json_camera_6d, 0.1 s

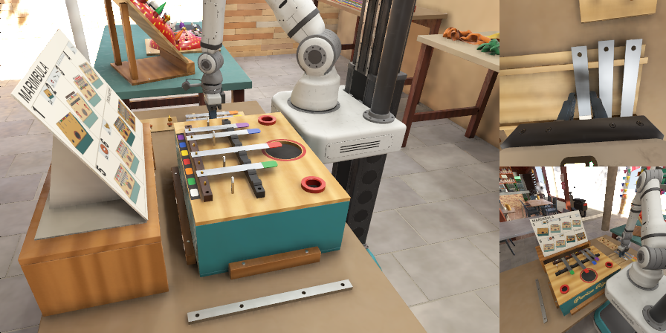R -133 -159 1349, -2 84 54, -24 -53 82, 28. Base. Camera 609, 1 -85 -53
{"arm": {"position": [-0.133, -0.159, 1.349], "rotation": [-0.971, 0.113, -0.212, -0.240, -0.527, 0.815], "gripper": 0.028}, "base": [0.000, 0.000, 0.000]}

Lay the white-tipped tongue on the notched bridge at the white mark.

{"arm": {"position": [-0.134, -0.159, 1.349], "rotation": [-0.971, 0.112, -0.212, -0.239, -0.528, 0.815], "gripper": 0.000}, "base": [0.000, 0.000, 0.000]}
